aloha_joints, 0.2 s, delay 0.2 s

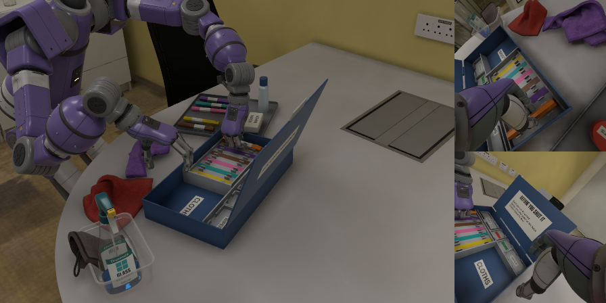R joints 52 42 9 110 52 -93 -5, 523 -346 213, 8 2 -100, 96 26 8, 72, tips 15 3 124, 21 90 126, 4 91 125, -13 91 121. L joints 114 10 -112 59 109 -59 -62, 576 25 53, 15 38 -91, 21 89 40, 11, tips 15 -33 125, 21 -60 126, 5 -59 125, -13 -54 121. Torso joints 398. Base. Camera 966 -1146 847, -28 78 -56, 95 32 -4
[1.997, 0.181, -1.950, 1.035, 1.902, -1.028, -1.082, 0.12, 0.015, -0.033, 0.125, 0.021, -0.060, 0.126, 0.005, -0.059, 0.125, -0.013, -0.054, 0.121, 0.913, 0.729, 0.165, 1.918, 0.916, -1.616, -0.079, 0.75, 0.015, 0.003, 0.124, 0.021, 0.090, 0.126, 0.004, 0.091, 0.125, -0.013, 0.091, 0.121, 0.398, 0.000, 0.000, 0.000]

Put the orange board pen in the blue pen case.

[1.997, 0.178, -1.950, 1.036, 1.900, -1.027, -1.077, 0.19, 0.015, -0.030, 0.125, 0.021, -0.064, 0.126, 0.005, -0.063, 0.125, -0.013, -0.064, 0.121, 0.913, 0.729, 0.165, 1.918, 0.916, -1.616, -0.079, 0.75, 0.015, 0.003, 0.124, 0.021, 0.090, 0.126, 0.004, 0.090, 0.125, -0.013, 0.091, 0.121, 0.398, 0.000, 0.000, 0.000]
